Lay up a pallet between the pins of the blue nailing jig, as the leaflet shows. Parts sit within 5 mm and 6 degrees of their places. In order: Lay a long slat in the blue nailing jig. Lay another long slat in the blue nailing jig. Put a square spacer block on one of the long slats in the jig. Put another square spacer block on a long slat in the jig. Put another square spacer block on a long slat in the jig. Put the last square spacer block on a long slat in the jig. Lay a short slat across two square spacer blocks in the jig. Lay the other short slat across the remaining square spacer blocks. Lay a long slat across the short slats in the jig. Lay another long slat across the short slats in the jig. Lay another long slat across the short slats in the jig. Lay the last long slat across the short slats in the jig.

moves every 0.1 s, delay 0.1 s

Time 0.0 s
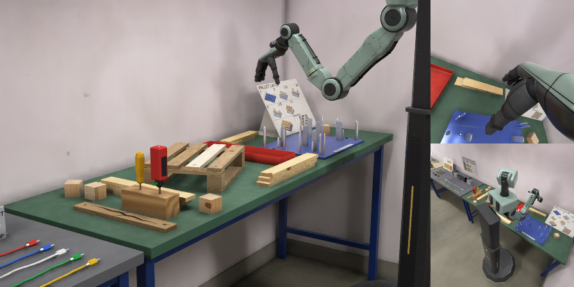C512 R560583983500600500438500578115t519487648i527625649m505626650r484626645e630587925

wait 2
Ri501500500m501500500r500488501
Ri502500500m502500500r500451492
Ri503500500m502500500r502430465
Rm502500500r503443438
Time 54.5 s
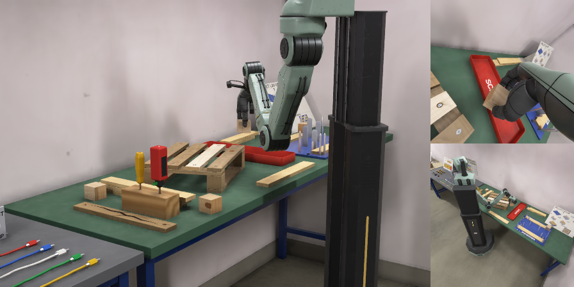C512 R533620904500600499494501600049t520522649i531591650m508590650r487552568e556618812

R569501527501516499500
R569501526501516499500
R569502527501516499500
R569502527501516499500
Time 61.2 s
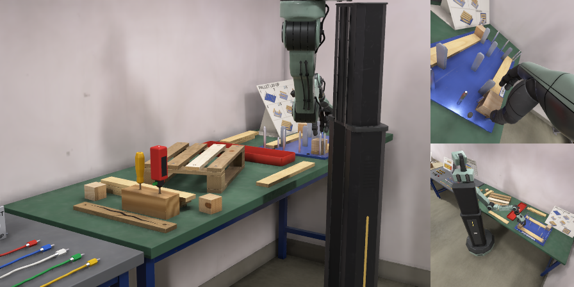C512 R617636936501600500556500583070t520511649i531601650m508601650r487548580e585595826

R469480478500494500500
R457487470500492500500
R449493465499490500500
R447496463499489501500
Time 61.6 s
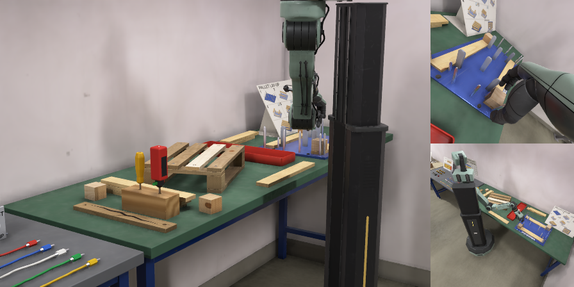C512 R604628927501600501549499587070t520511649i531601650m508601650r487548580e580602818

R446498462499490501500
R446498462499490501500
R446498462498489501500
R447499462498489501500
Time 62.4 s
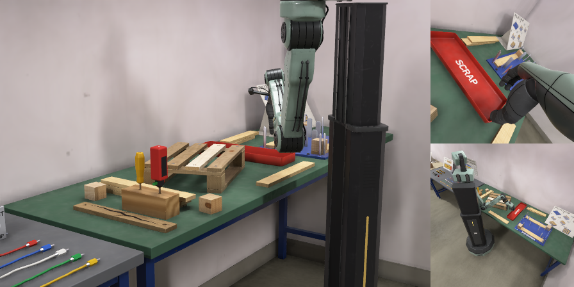C512 R558626894501600501520499598070t520511649i531601650m508601650r487548580e566617792

R446500462498489501500
R446501462498489501500
R446502462499489501500
R446502463499490501500
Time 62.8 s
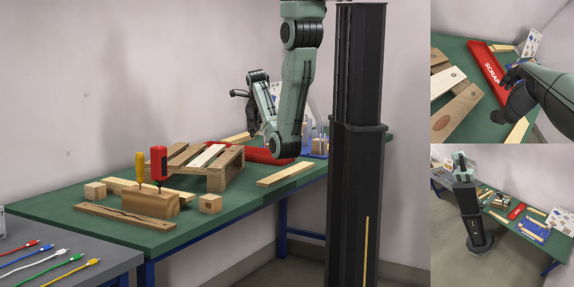C512 R535625877501600501504499600070t520511649i531601650m508601650r487548580e561619781

R446502462499490501500
R446502462499489501500
R446503462499489501500
R446504463499489501500
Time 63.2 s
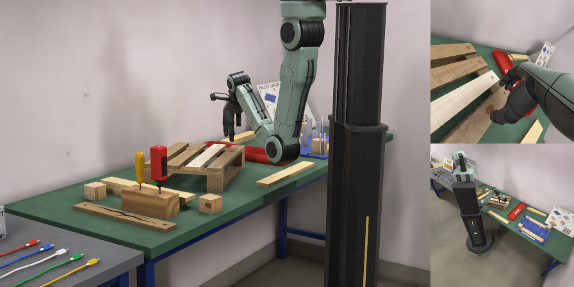C512 R511626860501600501488499599070t520511649i531601650m508601650r487548580e558621774

R446504463499489501500
R446504463499489501500
R446504462499490501500
R446504462499490501500
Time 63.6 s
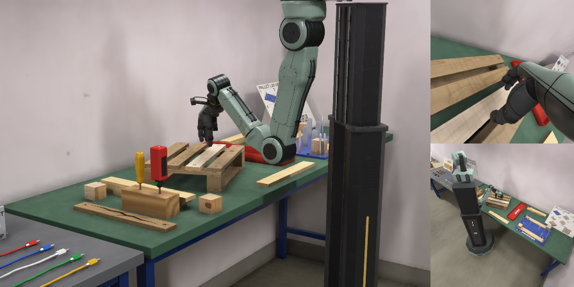C512 R488628844501600501472500596070t520511649i531601650m508601650r487548580e554621771

R446505462499489501500
R446505462499489501500
R446505462499489501500
R446505463500489501500
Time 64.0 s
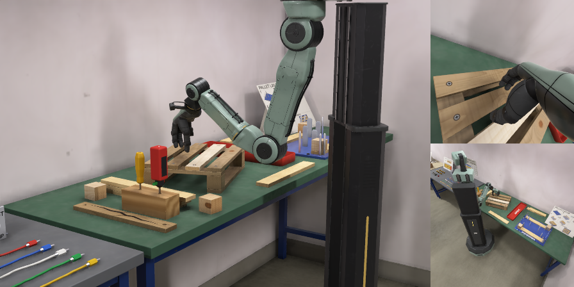C512 R465630827501600500458500591070t520511649i531601650m508601650r487548580e546619769

R446505463500489501500
R446505462499490501500
R446506462499490501500
R445506462499489502500
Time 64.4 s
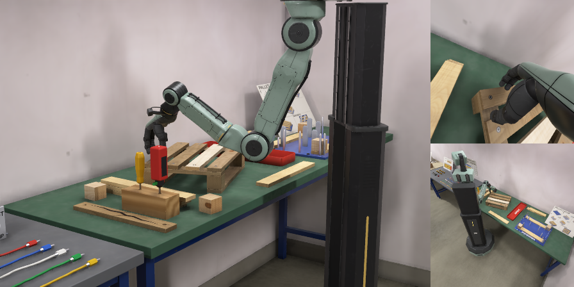C512 R442632810502600500444501583070t520511649i531601650m508601650r487548580e534616767

R446506462499489502500
R446506462500489501500
R447506463500490501500
R449505464500490501500
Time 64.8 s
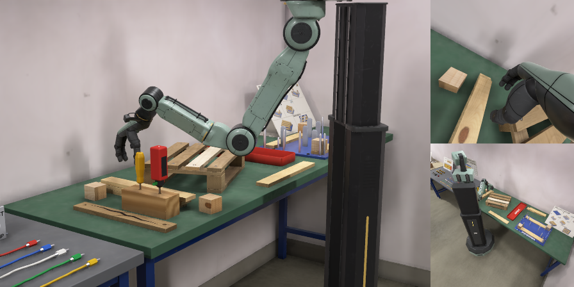C512 R419635793501600500432501573070t520511649i531601650m508601650r487548580e521610763

R456505469500491501500
R464504474499493502500
R476502483499495502500
R486501490
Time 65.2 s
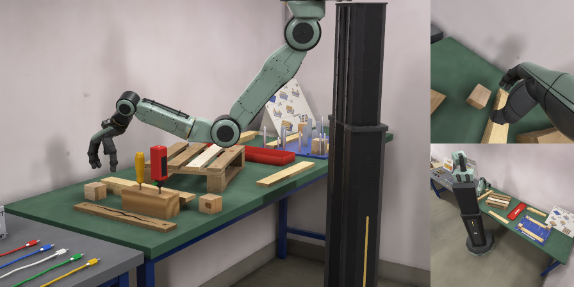C512 R399638780502600500423501564070t520511649i531601650m508601650r487548580e508602760

R493501495500498501500
R496500497
hold
R499500499
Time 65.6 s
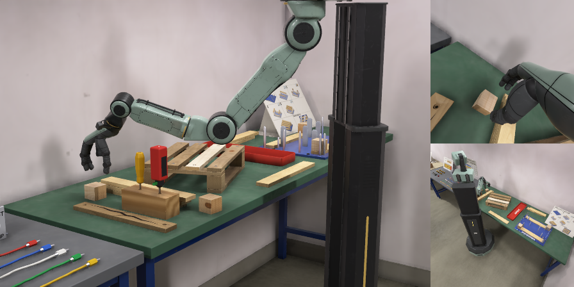C512 R395638777501600500421501561070t520511649i531601650m508601650r487548580e505599759

hold
hold
hold
R500510500
R500521500
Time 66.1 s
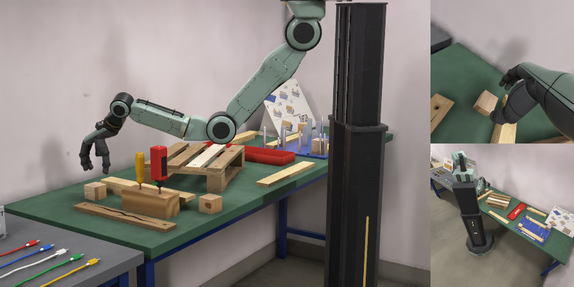C512 R395638776500600500421500561070t520511649i531601650m508601650r487548580e505599759

R500527500
R500526500500500501500
R500520500
R500514500
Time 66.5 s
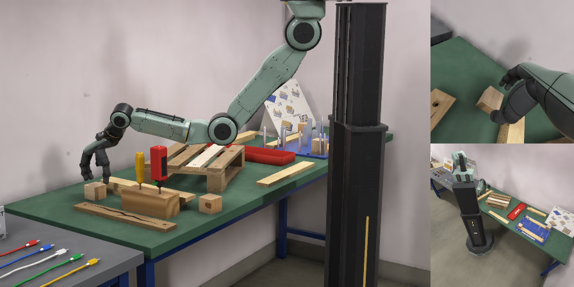C512 R395648776500600500421500561070t520511649i531601650m508601650r487548580e507601759

R500507500
hold
hold
Rt500502500i500498500m500498500
Rt500505500i500495500m500495500
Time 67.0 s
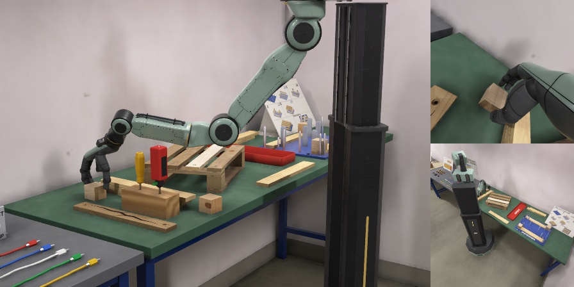C512 R395652776500600500421500561070t520511649i531600650m508601650r487548580e507601759

Rt500509500i500492500m500492500
Rt500511500i500490500m500490500
Rt500502500i500498500m500498500
Rt501513498i499494499m500494498r500500498
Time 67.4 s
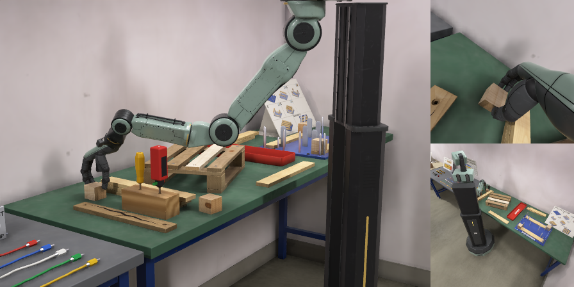C512 R395652776500600500421500561052t520520649i531592650m508592650r487548580e508601759

Rt502528494i498487498m499488496r500500496
Rt503538489i498481496m499482494
R500498500r500500496
R501487500t503538488i499478495m499479494r500500497
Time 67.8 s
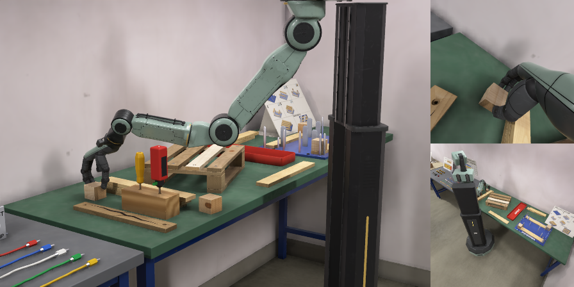C512 R395652776500600500421500561049t520523648i530591650m508591649r487548576e508601759

R501474500r500500497
R504462500500498500500t503537489r500501497
R509456501500496500500t503536490i498480496m500481495r500501497
R516455502500493499500t503533491i498481496m500483495r500501497
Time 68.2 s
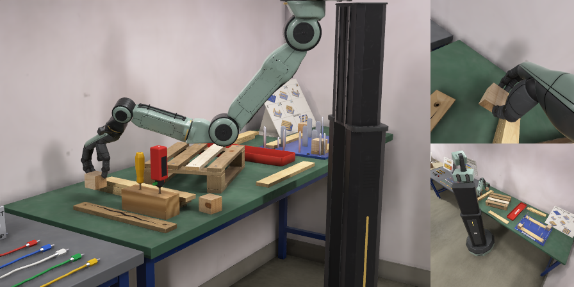C512 R396640776499600500419499559048t520523648i531590650m508590649r487549572e507601759

R522457502500490499500t502530492i498483497m500485496r500501497
R526459503500488499500t502527494i499485498m499486497
R526461503500488499500t502525495i499486498m499487497r500501498
R523466502500489499500t501524495i499487498r500502499
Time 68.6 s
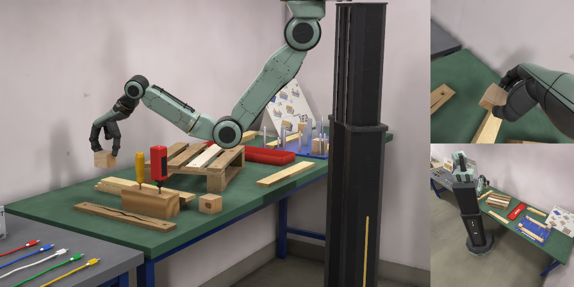C512 R406621777499600501411499546049t520522648i531590650m508591650r487550568e511604761

R519473502499491499500t501523495i499488498m500489497
R513481501499494499500t501522496
R508488501500496499500t502525495i499487498m499488497
R504494500t502528493i499486497m499487496
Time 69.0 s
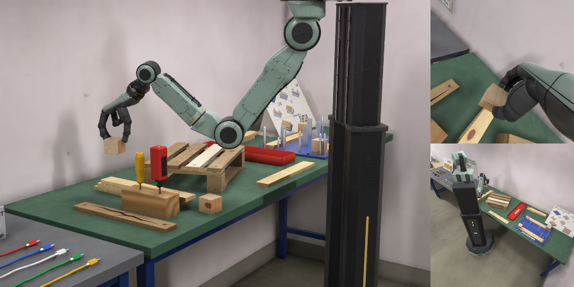C512 R413610778499600500407499536049t519522649i531590650m509590650r487552567e512604763

R501498500
hold
Rt503531493i498485497m499486496
Rt503532492i498484497m499485496
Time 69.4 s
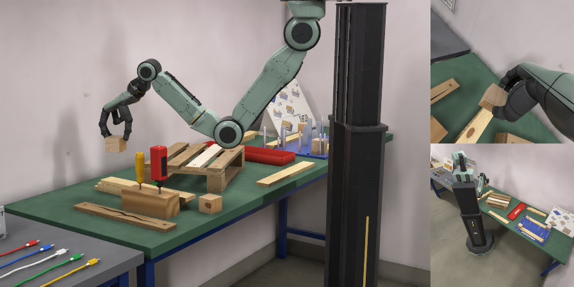C512 R414609778500600500406500535049t519522648i531590650m508590650r487552567e512604764

B497500498
Rt503531493 B492500495
B485500493
Rt503530493i499485497m500486496 B479500490
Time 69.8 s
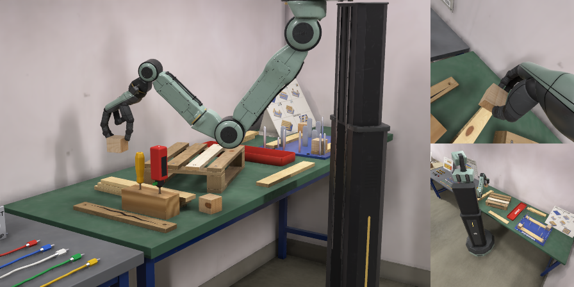C512 R416610780500600500407500536049t519522649i530590650m508590650r487552567e513604764

B473500487
Rt502528493i499486497m500487496 B468500484
B462501482
Rt502527494m499487497 B457501479
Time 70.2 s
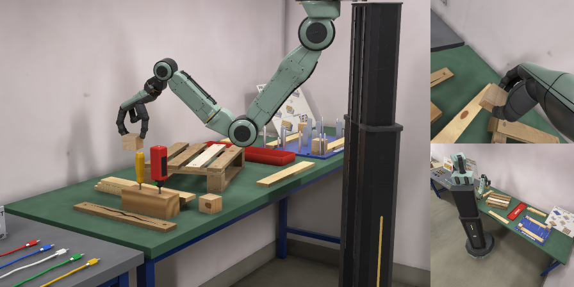C512 R427610787500600500408500539049t519522649i531590650m508590649r487552567e525604769

R502499501t502528494 B453501478
B449501476
B446501474
B443501473
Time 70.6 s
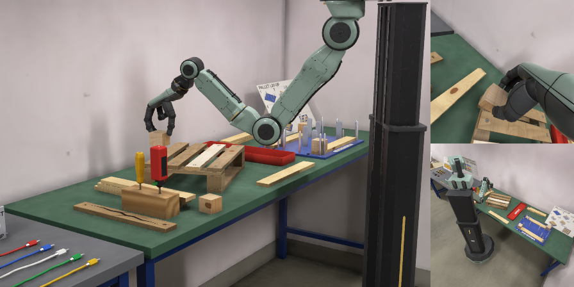C512 R453610804500600500411500546049t519522649i530590650m508590650r487552567e546604776

B440502471
B437502470
B436502471
R501499500 B436502471
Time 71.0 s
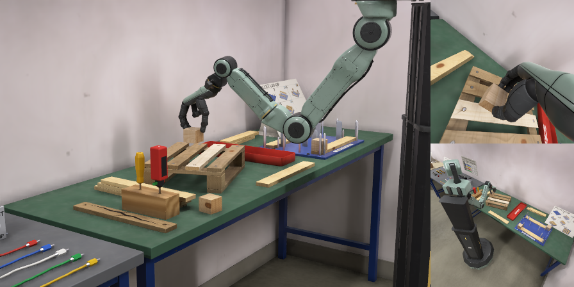C512 R485610819500600500416500554049t519522649i530590650m508590650r487552567e574604783

B436502470
B436502470
B437502470
B438502471
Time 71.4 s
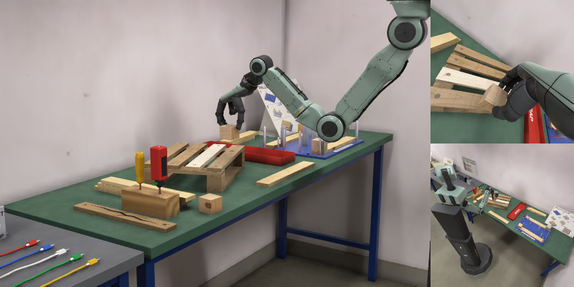C512 R519610832500600500421500562049t519522649i530590650m508590650r487552567e604604788

B441502473
B444501474
B447501476
B450501476
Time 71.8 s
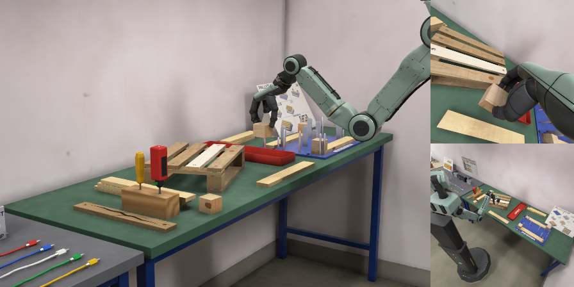C512 R551609841500600500427500568049t519522649i530590650m508590650r487552567e633604790

B455501478
B460501481
B465501483
R498501499 B470501486
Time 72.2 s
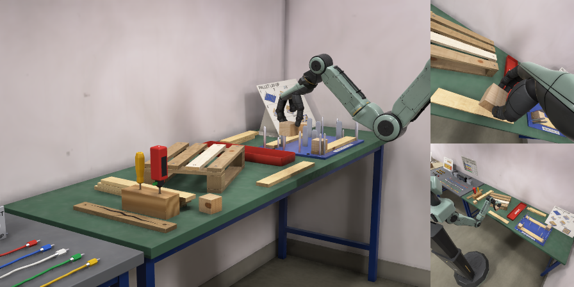C512 R576609846500600500431500573049t519522649i530590650m508590650r487552567e655604790

R498500499 B475501489
B481500493
R499500500 B488500495
B494500497
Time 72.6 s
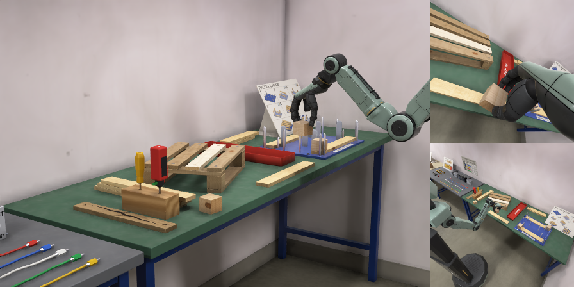C512 R588609847500600500433500575049t519522649i530590650m508590650r487552567e667604789

B500500496
B507500492
B514500486
B520500479
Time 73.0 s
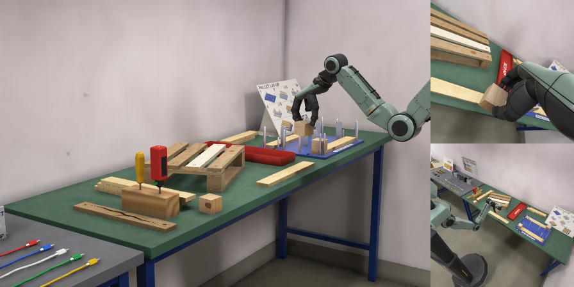C512 R588609849500600500435499576049t519522649i530590650m508590650r487552567e668604789

R499501502 B526500473
B532499467
B537499461
B542499458
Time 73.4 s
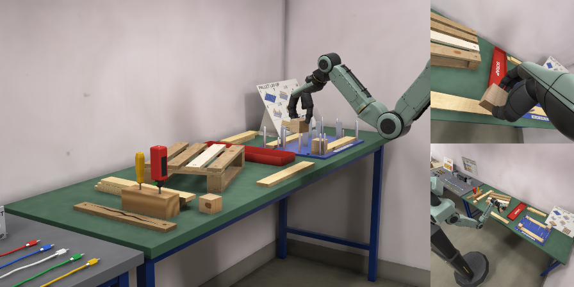C512 R586609866500600501441499581049t519522649i530590650m508590650r487552567e661604798

B547498454
R500500501 B552498449
B555497446
B558497443
